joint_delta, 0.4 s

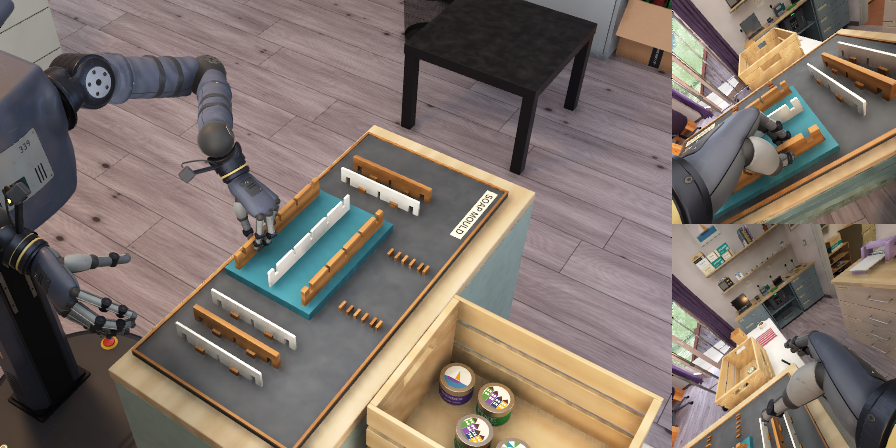R joints 76 55 -57 140 -145 87 -35, 516 -139 325, 63 66 -41, 71 -71 -6, 96, tips 15 -12 123, 21 106 124, 4 106 125, -13 107 122, -28 104 102. L joints 16 64 -25 133 41 -66 49, 459 242 61, 10 -14 -99, -99 11 -11, 5, tips 16 -35 124, 25 -55 126, 7 -55 124, -10 -43 56, -22 -42 51. Torso joints 684. Camera 1234 -667 1273, -38 60 -70, 85 53 -1

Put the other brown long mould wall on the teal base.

R501498499498500501499500 L485507505492512526497495t498482493i497512495m500505498r500500500l501501500
